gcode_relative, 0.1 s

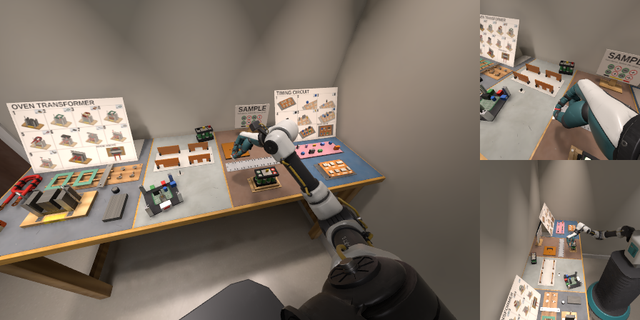R 535 -287 150, 14 54 -83, 99 -14 7, 0, tips 15 39 124, 16 53 125, 6 45 62, -10 42 56, -22 42 51. Base. Head -30 38. Camera 108 -46 566, 63 -39 -67, -50 -87 4

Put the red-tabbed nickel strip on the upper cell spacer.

G91 G1 X-0.3 Y-0.5 Z0.0
M100 (base) -0.9 -4.4 -2.9
